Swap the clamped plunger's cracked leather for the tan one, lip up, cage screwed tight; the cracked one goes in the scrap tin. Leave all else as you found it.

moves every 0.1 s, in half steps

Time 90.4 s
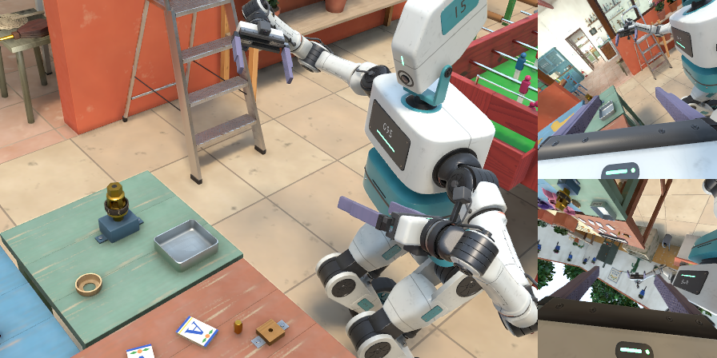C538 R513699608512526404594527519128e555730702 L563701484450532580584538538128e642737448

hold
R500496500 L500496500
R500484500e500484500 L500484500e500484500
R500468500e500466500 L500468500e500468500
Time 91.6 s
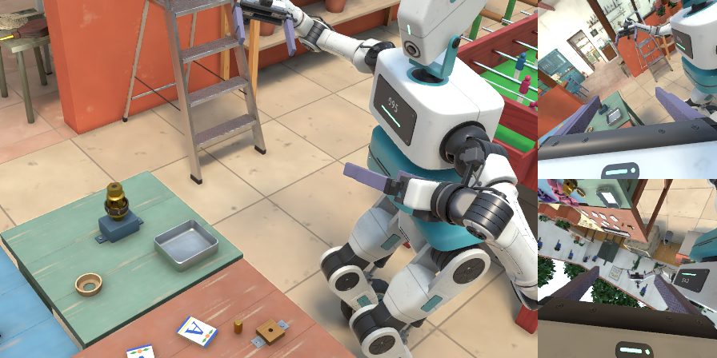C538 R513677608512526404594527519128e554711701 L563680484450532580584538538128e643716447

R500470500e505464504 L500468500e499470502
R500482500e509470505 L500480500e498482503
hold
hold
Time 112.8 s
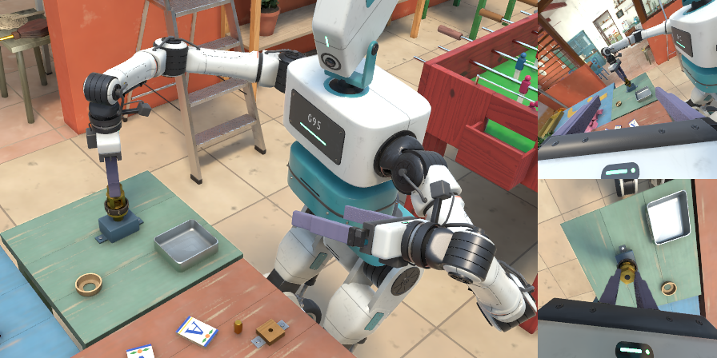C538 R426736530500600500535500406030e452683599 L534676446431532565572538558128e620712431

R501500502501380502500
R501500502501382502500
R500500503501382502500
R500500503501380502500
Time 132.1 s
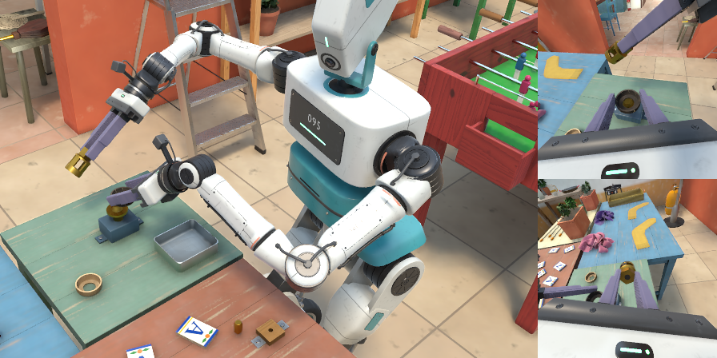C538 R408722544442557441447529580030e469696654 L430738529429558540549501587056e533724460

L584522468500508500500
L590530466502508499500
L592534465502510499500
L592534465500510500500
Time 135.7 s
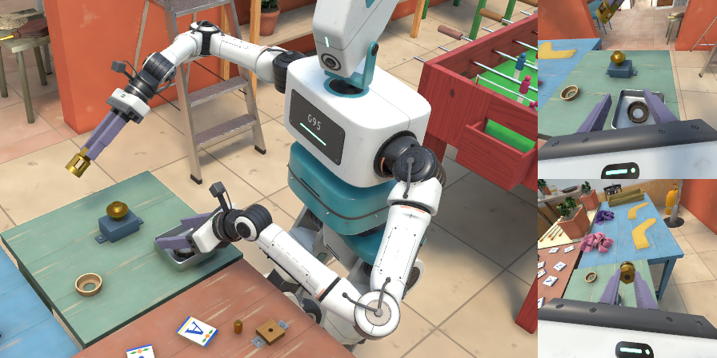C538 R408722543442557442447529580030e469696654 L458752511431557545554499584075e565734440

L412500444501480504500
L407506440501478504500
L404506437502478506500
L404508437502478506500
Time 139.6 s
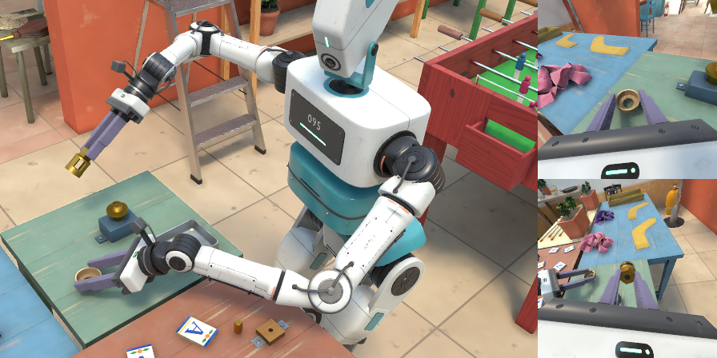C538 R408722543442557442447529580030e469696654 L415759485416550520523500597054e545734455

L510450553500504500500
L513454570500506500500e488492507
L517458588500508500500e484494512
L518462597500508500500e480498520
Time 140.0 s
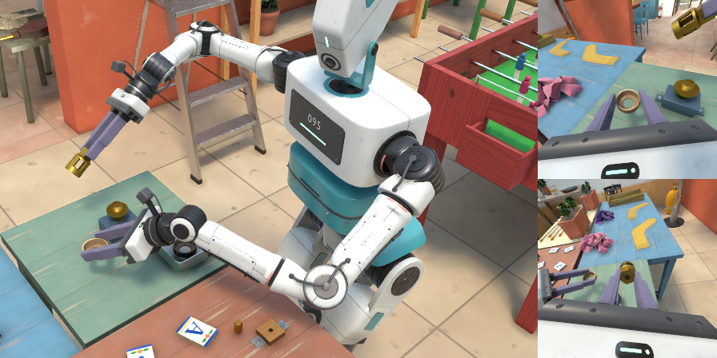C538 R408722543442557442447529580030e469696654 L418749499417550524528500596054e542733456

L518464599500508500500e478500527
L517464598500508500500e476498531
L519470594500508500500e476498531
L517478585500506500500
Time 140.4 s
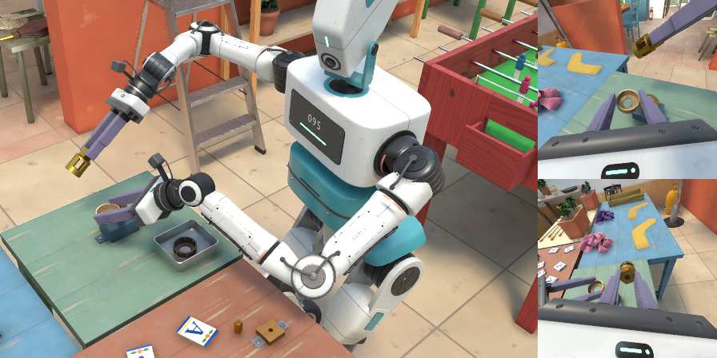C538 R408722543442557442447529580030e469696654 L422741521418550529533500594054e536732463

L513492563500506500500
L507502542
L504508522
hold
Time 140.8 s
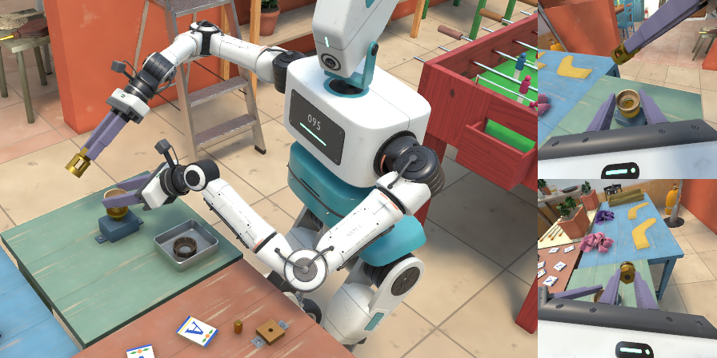C538 R408722543442557442447529580030e469696654 L424741531419550531535500594054e534733467

hold
L502500499
hold
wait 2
L497504500
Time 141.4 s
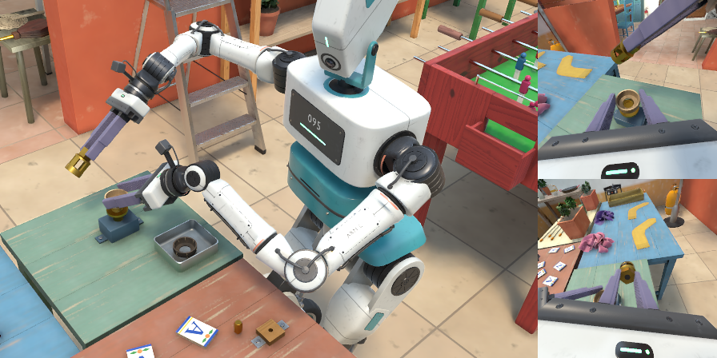C538 R408722543442557442447529580030e469696654 L424741531419550531536500593054e534733467

L497506500
L499508498
L500508500
L500510500
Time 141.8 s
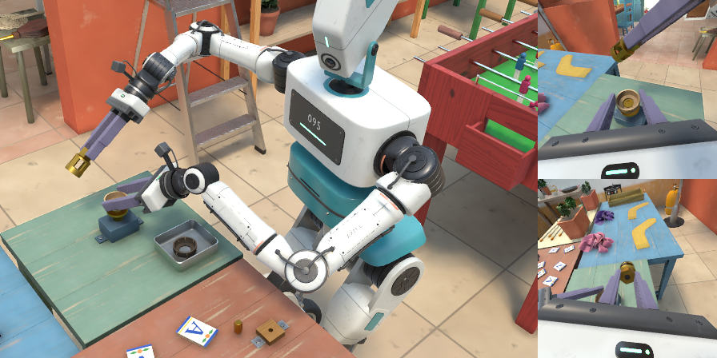C538 R408722543442557442447529580030e469696654 L423743531419550531536500593054e535734467

L500510500
L500512500
L500512500
L500510500
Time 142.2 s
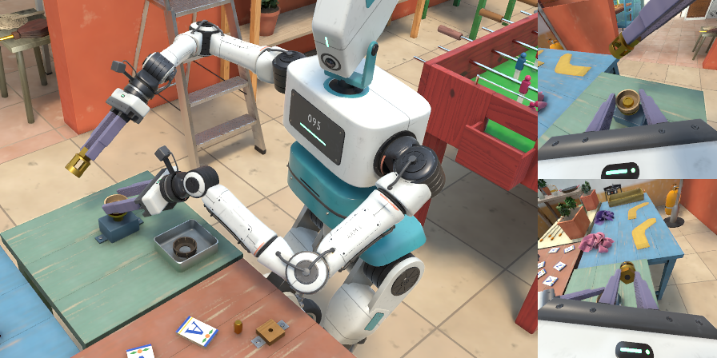C538 R408722543442557442447529580030e469696654 L423746531419550531536500593054e535735468

L500508500
hold
L502502499
hold
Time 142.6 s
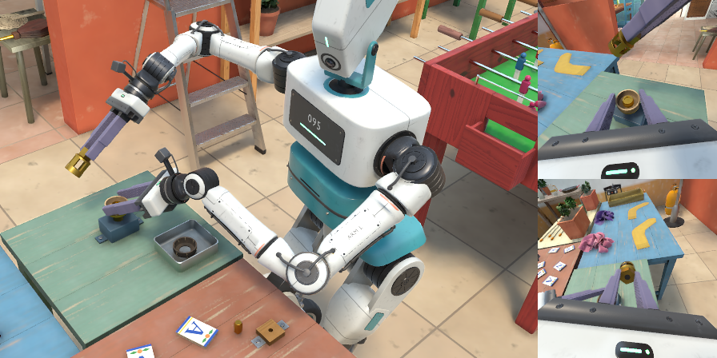C538 R408722543442557442447529580030e469696654 L423746531419550531536500593054e536736468

L500500500
L500500500500500500516
hold
hold
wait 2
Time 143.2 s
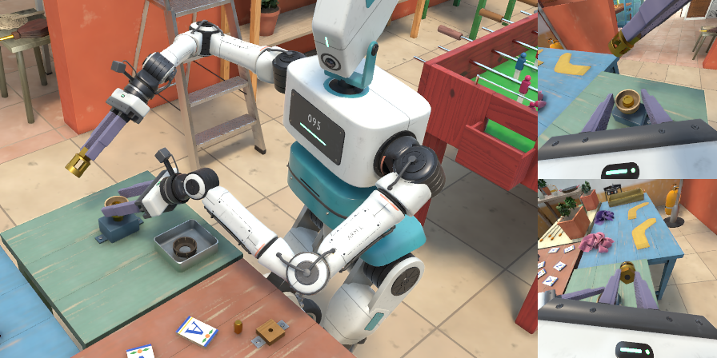C538 R408722543442557442447529580030e469696654 L423747531419550531536500593070e536736468

hold
R500498500500500500500 L502498499
R504498495502498493500 L510486497
R509500488505496484500 L520474493
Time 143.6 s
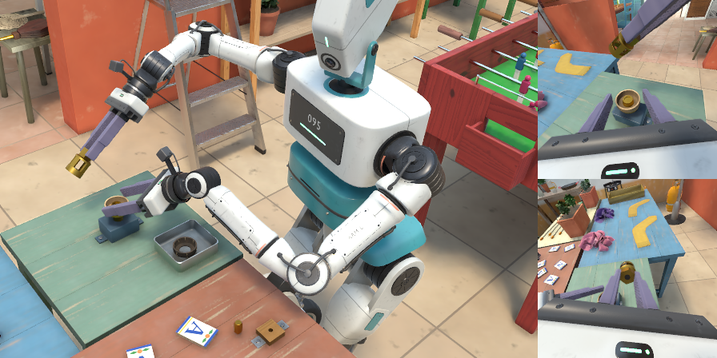C538 R409722543445560442448530580030e469696653 L425745530419550531536500593070e536736467

R517500482509494473500e473484468 L532468486
R524502479515492463500 L543466477
R532502473523492457500 L556472468499500496500
R538502471530492457500 L567484459498500494500
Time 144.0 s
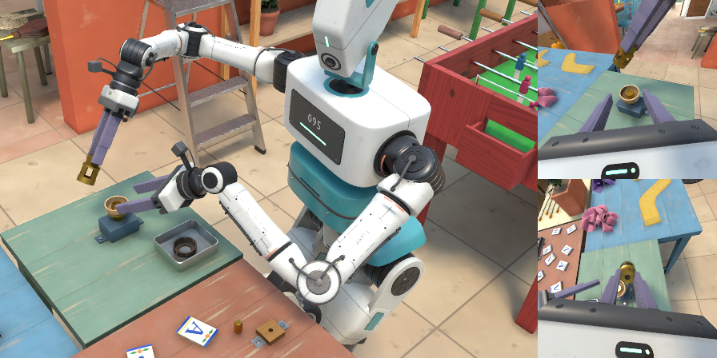C538 R414723538470581450452533582030e461692642 L435738524420552530535500594070e540735460

R539500472537494459500 L572496450497500492500
R538502474542496463500 L574508449497500490500
R535506476547498469500 L557510459498500491500
R531512479549500478500 L538508474498502494500
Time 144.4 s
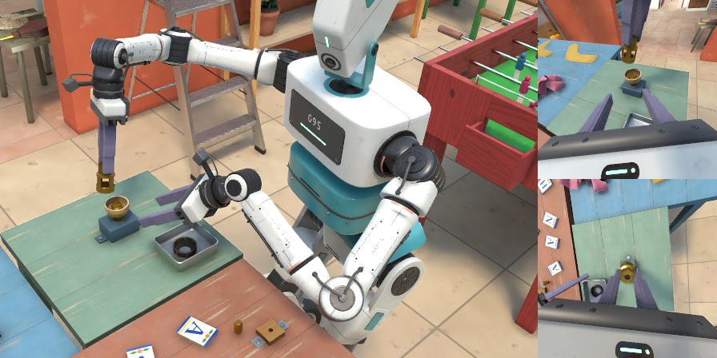C538 R422724532495598479457516589030e453684615 L449739515423556529535500594070e550735450

R525520483542502486500 L517506487
R519526488532502493500
R511530494519500498500
R503530498
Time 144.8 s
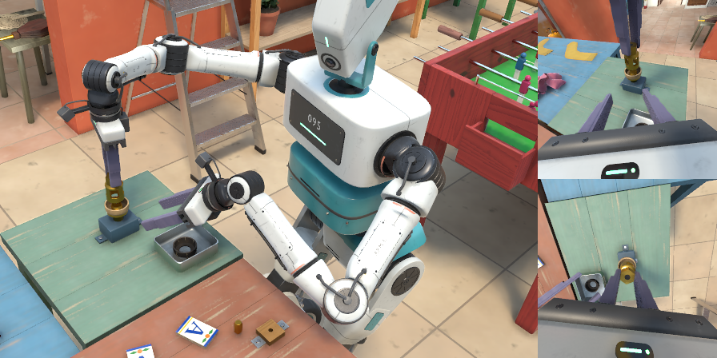C538 R426730530500600500458500591030e452681598 L450740514423557529536500593070e552735449

R500520500
R498508501
hold
hold
hold
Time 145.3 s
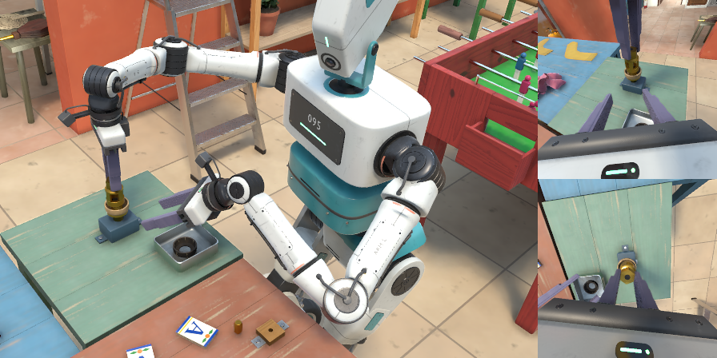C538 R426732530500600500458500591030e452683598 L450740514423557529536500593070e552735449

R502502499
R503504500502500499500
R503508500
R502510499
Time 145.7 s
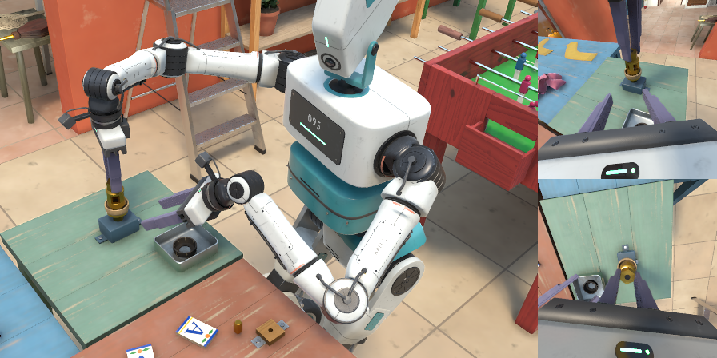C538 R426733530500600501458500591030e452683598 L450740514423557529536500593070e552735449

R500510500
R500508500
R500506500
R500504500
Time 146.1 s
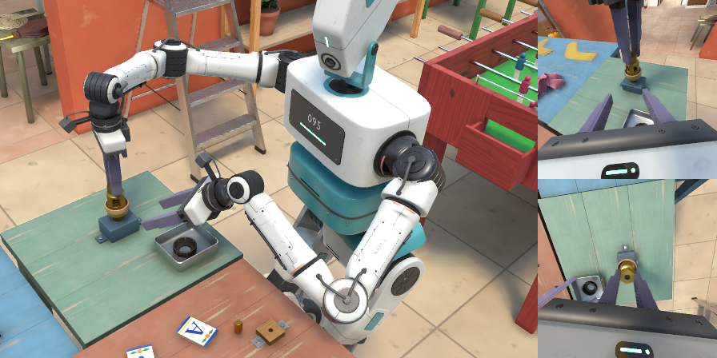C538 R426735530500600500458500591030e452684598 L450740514423557529536500593070e552735449

R500502500
hold
L500500500
hold
R500502500500502500500
R500502500500516500500
R500502500500532500500
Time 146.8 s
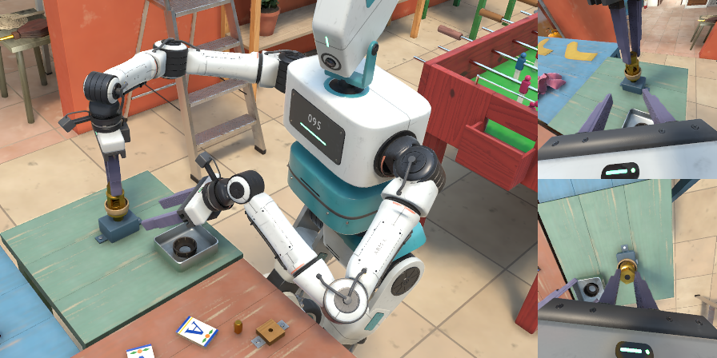C538 R426735530500600500465500594030e452684598 L450740514423557529536500593070e552735449

R498502501500552500500
R498502501500570500500
R498502501500588500500
R498502501500604500500
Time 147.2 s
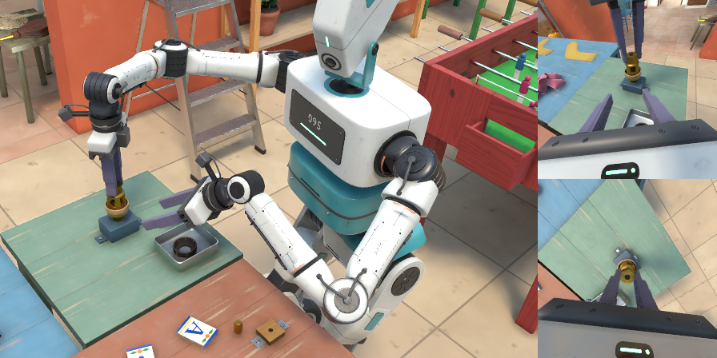C538 R426735530500600500521500598030e452684598 L450740514423557529536500593070e552735449

R498502501500610500500e501494504
R498500501500612500500
R498500501500612500500
R498500501501612502500
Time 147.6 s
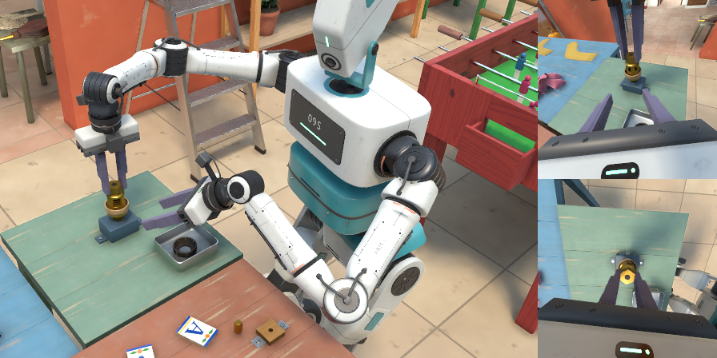C538 R426735530501600500587499550030e452684598 L450740514423557529536500593070e552735449

R498500501501612502500
R498500501501612502500
R500500503501612502500
R500500503501612502500
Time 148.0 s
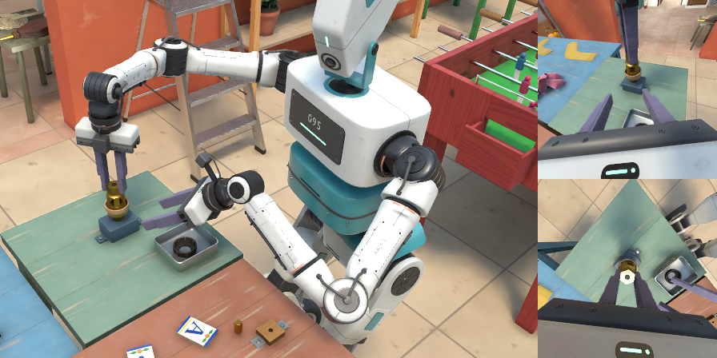C538 R426735530500600500595500469030e452684598 L450740514423557529536500593070e552735449

R500500503501612502500
R501500502501612502500
R501500502503612500500
R501498502502612499500
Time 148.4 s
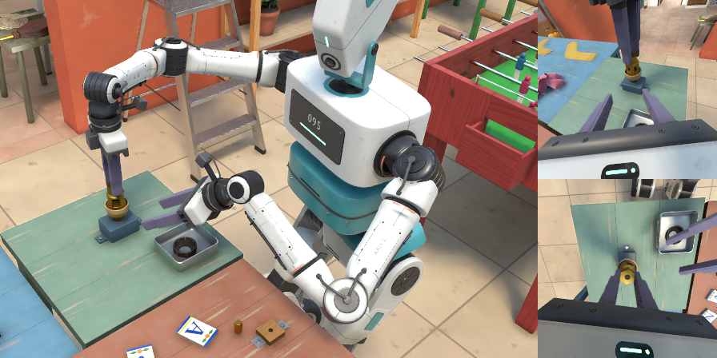C538 R426735530500600500540500408030e452683599 L450740514423557529536500593070e552735449

R501498502502612499500e502490499
R501498502502612499500
R501498502502612499500
R501498502502612499500
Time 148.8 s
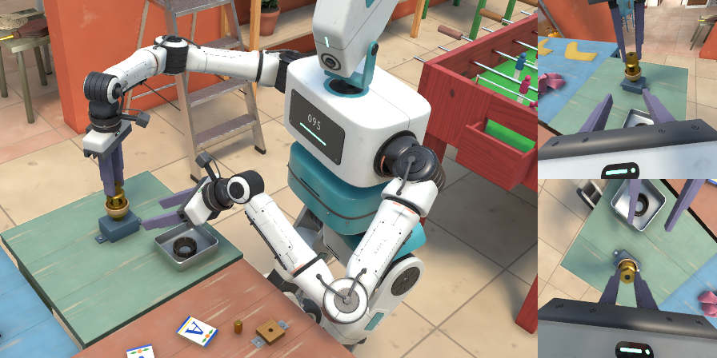C538 R426735530500600500459500409030e452682599 L450740514423557529536500593070e552735449

R500498500502612499500
R500498500502610499500
R500498500500600500500
R500498500500584500513
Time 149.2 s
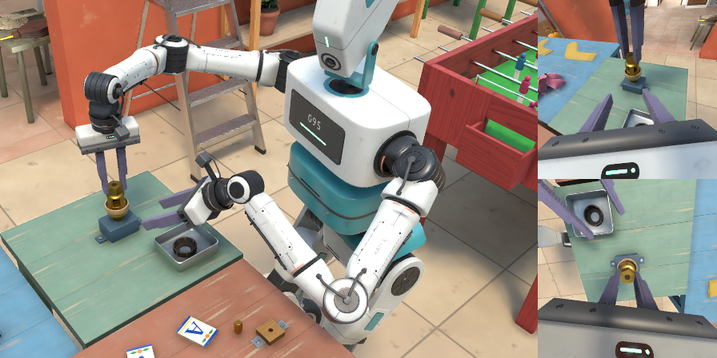C538 R426736530500600500407500464030e452682599 L450740514423557529536500593070e552735449

R500498500500550500500
hold
hold
R502502499502492499500
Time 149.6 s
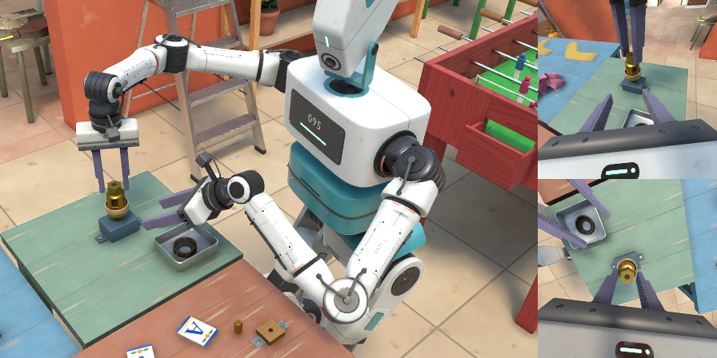C538 R426735530500600500403500477043e452682599 L450740514423557529536500593070e552735449

R500502500502450499500
R500502500500406500500
R500500500500384500500
R500500500500380500500
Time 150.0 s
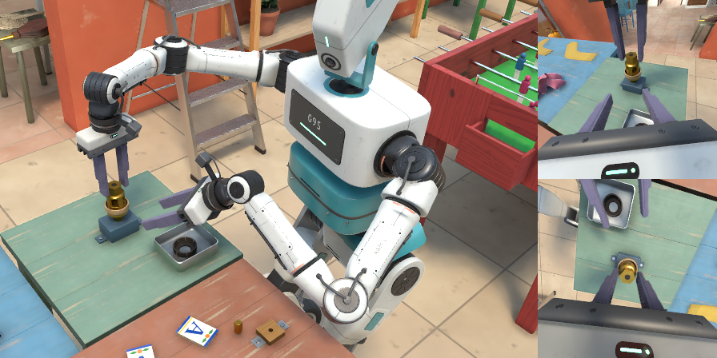C538 R426735530500600500440500420043e452682598 L450740514423557529536500593070e552735449

R500500500500380500500
R500500500500380500500
R500500500500380500500
R500500500500382500500
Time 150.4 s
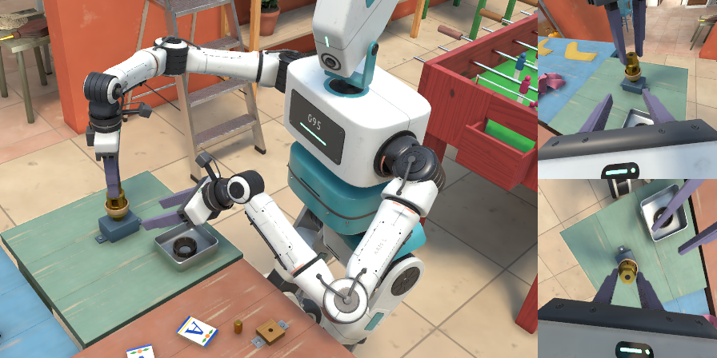C538 R426735530500600500525500403043e452683598 L450740514423557529536500593070e552735449

R500500500500382500500
R500500500500380500500
R500500500500380500500
R500500500502380499500
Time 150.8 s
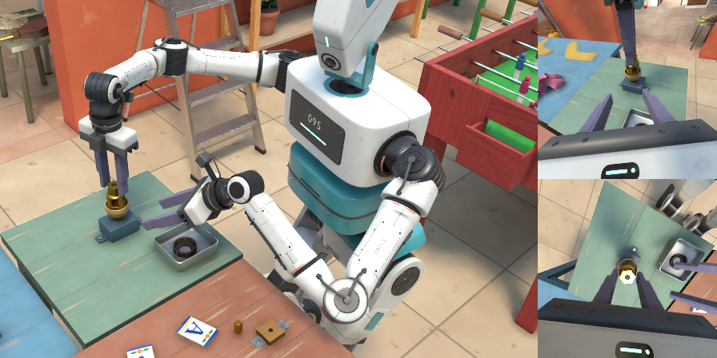C538 R426735530500600500591500458043e452684598 L450740514423557529536500593070e552735449

R500500500502380499500
R500500500499382498500
R500500500499382498500
R500500500500380500500
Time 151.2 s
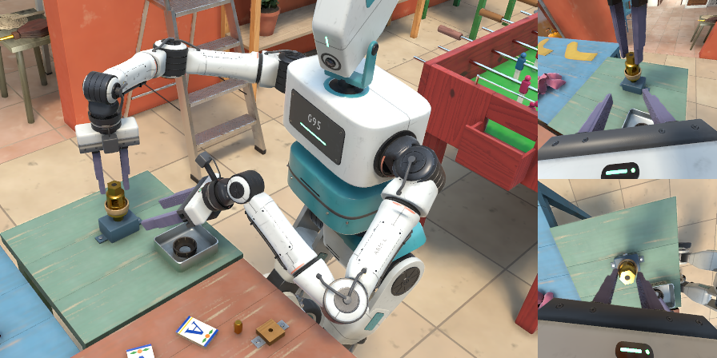C538 R426735530500600500590500545043e452684598 L450740514423557529536500593070e552735449

R500500500500380500500
R500500500500380500500e500496500
R500500500500380500500
R500500500500382500500
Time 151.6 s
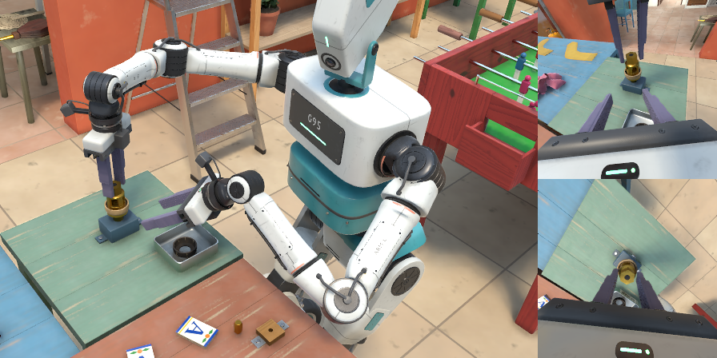C538 R426735530500600500521500598043e452684598 L450740514423557529536500593070e552735449

R500500500500382500500
R500500500500382500500
R500500500500394500500
R500500500500414500460
